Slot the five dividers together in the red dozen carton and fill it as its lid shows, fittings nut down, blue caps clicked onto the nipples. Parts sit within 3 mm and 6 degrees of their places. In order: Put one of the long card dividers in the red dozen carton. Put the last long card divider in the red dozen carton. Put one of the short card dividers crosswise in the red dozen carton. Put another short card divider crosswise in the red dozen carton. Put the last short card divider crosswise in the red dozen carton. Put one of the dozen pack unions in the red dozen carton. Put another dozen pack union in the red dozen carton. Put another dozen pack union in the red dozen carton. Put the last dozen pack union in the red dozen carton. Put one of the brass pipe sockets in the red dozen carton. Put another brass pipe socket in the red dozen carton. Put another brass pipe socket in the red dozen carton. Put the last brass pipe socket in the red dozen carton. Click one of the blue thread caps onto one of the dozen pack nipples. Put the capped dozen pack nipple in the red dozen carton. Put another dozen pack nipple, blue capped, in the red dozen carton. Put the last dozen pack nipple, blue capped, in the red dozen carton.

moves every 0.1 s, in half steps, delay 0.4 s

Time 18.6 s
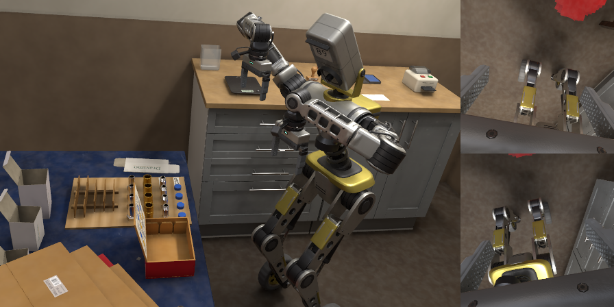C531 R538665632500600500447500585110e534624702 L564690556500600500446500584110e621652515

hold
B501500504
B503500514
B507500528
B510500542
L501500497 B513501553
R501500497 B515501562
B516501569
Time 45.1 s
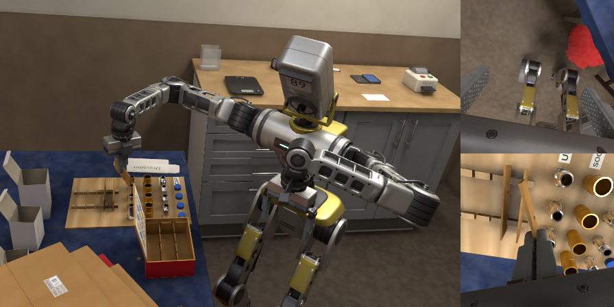C531 R436721572499600500582501557002e467672638 L554690477500600500420500560110e622652460

R577502422501464497500
R561502409499464498500e463448407
R546502401499464498500
R534500397499464498500
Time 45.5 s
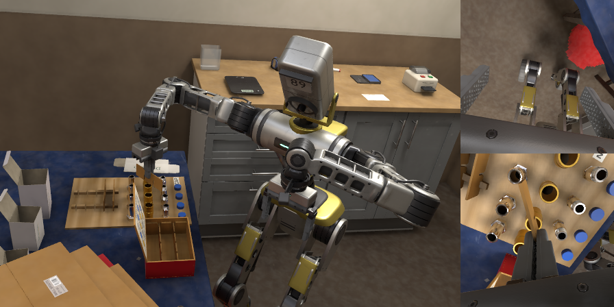C531 R459721566499600500563501578002e467672637 L554690477500600500420500560110e622652460

R526502393497464499500
R522500393497464499500
R519500392498464501500
R519502392498464501500e514486389
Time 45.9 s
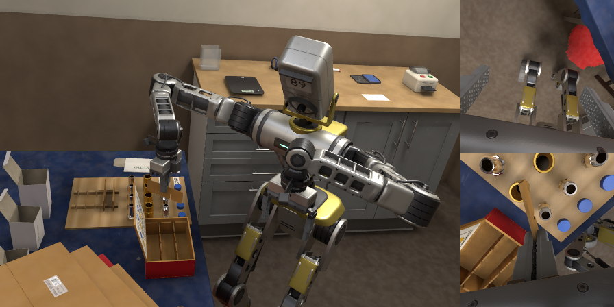C531 R473721545500600501536499593002e458660611 L554690477500600500420500560110e622652460

R520508393500464500500e522492393
R518516400500464500500e525504402
R513532428497470499500e519516432
R505542460497480499500
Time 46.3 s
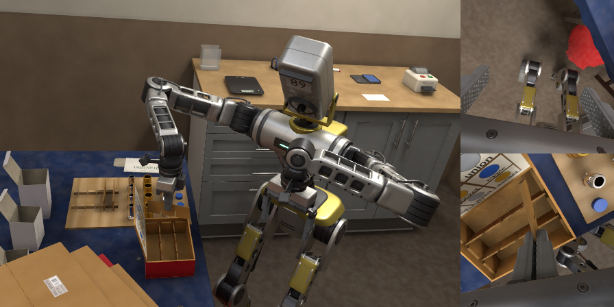C531 R477721524500600500513500599002e457657593 L554690477500600500420500560110e622652460

R499530485498490501500
hold
hold
hold
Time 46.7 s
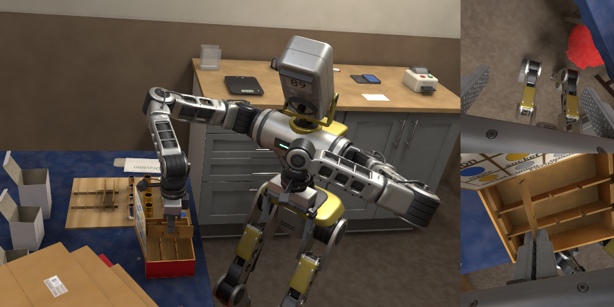C531 R481726503500600500486500599002e462659571 L554690477500600500420500560110e622652460

R500512500
R500524500
R500536500
R500542500
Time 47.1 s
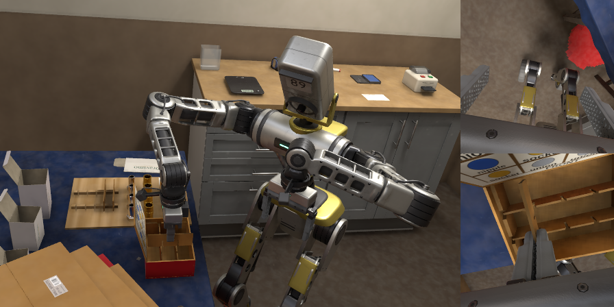C531 R481728502500600500483500599002e462659570 L554690477500600500420500560110e622652460

R500550500
R500552500
R499546498
R500534500
